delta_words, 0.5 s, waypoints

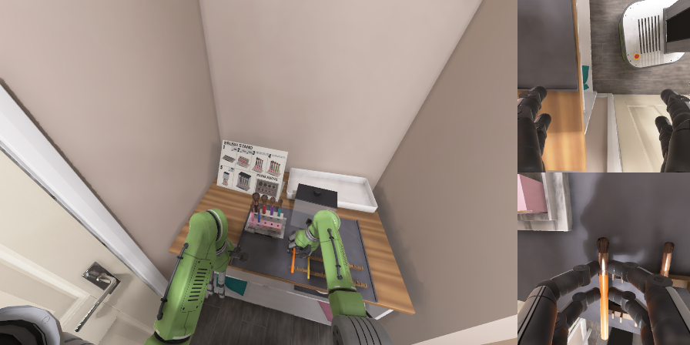R 158 742 380, -31 95 8, 92 32 -22, 5, tips 18 -10 146, 18 11 146, -18 10 146, -18 -10 146. L -110 619 254, 5 100 3, -26 4 -96, 126, tips 18 74 147, 18 -74 147, -18 -74 147, -18 74 147. Base. Camera 1606, 0 62 78, 100 0 0

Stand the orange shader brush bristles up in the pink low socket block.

R left 46 up 64 away 43 tipaway 33 ccw 9 close 5t500513494i500480490m500480490r500518491 L right 0 tipaway 0 B500500500
